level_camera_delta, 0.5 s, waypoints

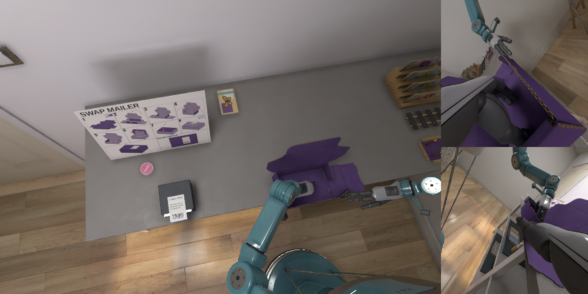R 581 1027 177, -22 97 0, -97 -22 -1, 30, tips 55 104 74, 27 144 97, 7 153 103. L 300 995 211, -3 97 25, -98 2 -18, 61, tips 13 -9 124, 20 -85 124, 4 -86 125. Base. Camera 1812, 0 93 36, 100 0 0

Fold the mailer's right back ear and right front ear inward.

R443498542499482500501t500500499i500500500m497501499 L496512499499500502501t501501500i501500501m500500500 B500500500
